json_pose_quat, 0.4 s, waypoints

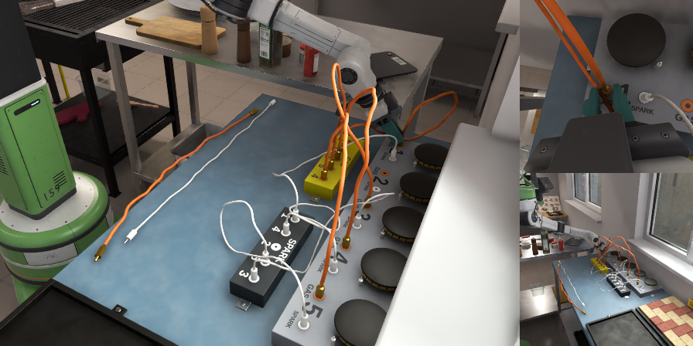R 986 328 69, 58 21 -79, 34 -94 0, 23. Base. Camera 1153 -726 721, -37 70 -61, 88 48 1
{"arm": {"position": [0.986, 0.328, 0.069], "rotation": [0.057, -0.931, -0.166, -0.320], "gripper": 0.023}, "base": [0.000, 0.000, 0.000]}

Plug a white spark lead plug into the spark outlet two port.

{"arm": {"position": [0.940, 0.319, 0.142], "rotation": [0.029, -0.936, -0.205, -0.285]}}
